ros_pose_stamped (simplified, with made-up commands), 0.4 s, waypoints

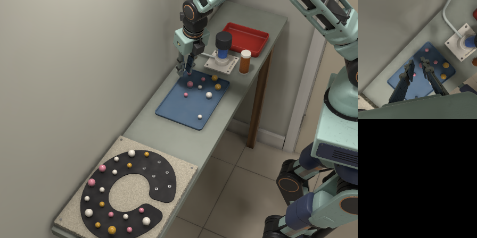R 553 -100 77, 17 -12 -98, -58 -81 0, 23. Base. Camera 164 1004 1108, 24 -63 -74, -94 -35 0
pose: {position: {x: 0.5530, y: -0.1004, z: 0.0772}, orientation: {x: 0.947, y: -0.303, z: 0.102, w: 0.032}}
gripper: {position: 0.0226}
base: {forward: 0.0000, left: 0.0000, turn_left: 0.000}

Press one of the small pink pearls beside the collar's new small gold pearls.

pose: {position: {x: 0.5544, y: -0.1510, z: 0.0620}, orientation: {x: 0.940, y: -0.323, z: 0.101, w: 0.034}}
base: {forward: -0.0001, left: -0.0002, turn_left: 0.000}
